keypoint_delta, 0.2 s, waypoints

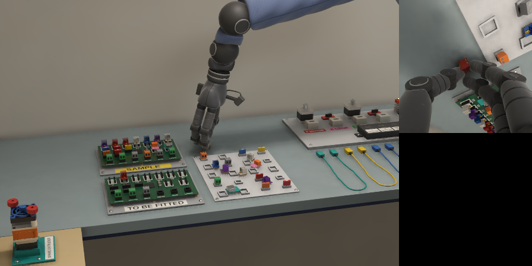R 4 743 1716, -22 97 -2, -36 -10 -93, 1, tips 0 -13 176, 15 15 179, -15 6 176. Base. Camera 774, 0 39 92, 100 1 0

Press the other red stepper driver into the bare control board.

R528509506446483485450480494t500506498i500491496m500500500 B500500500
